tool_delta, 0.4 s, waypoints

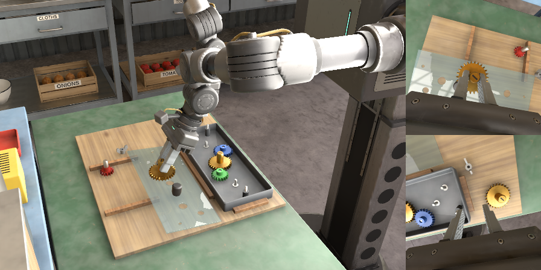R -3 699 1195, -13 99 -5, -36 0 93, 38. L -102 681 882, -46 86 -20, -40 0 92, 19. Base. Camera 791, 0 56 83, 100 0 0

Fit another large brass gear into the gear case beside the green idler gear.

R504566506501500496500 L416475457501499500481 B500500500
